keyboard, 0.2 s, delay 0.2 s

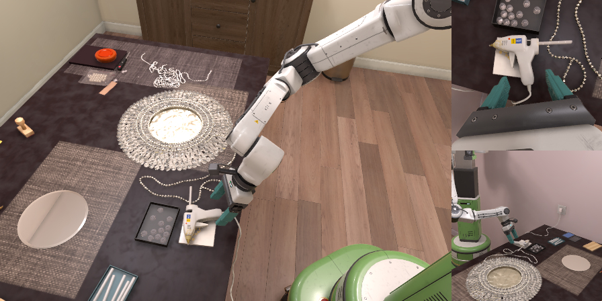R 14 735 437, -46 88 -11, -20 2 98, 75. Camera 1496, 3 75 66, 100 -4 0

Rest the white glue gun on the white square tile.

> d11 r25 w3
